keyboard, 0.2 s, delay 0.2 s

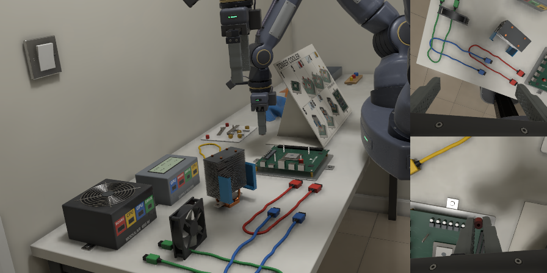R 133 417 1313, -1 100 0, 21 0 98, 11. L 56 157 890, 0 100 0, 20 0 98, 110. Base. Camera 500, -3 31 95, 100 10 0

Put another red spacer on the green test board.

R> d41 f1 s28 x4
